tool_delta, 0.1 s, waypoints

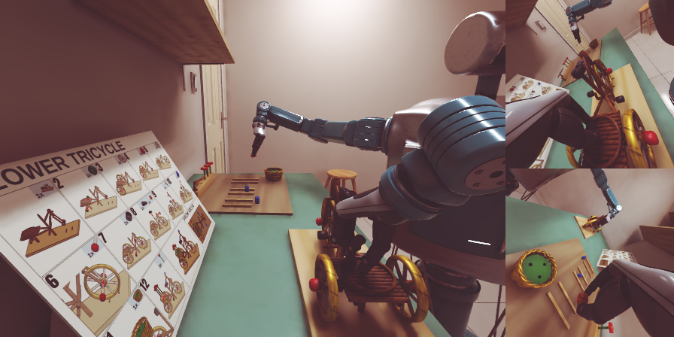R 3 194 1008, -34 93 -12, 6 -11 -99, 8, tips 15 30 124, 16 63 125, 7 43 64. L 157 230 310, -1 100 0, 49 1 -87, 0, tips 15 -38 124, 16 -57 125, 6 -44 74. Base. Camera 1121, 0 25 97, 100 1 0

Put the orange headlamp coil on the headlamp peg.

R482588451500536538492t501512497i502488496m500500500 L499502517499501500501t501503501i499497501m500500500 B500500500
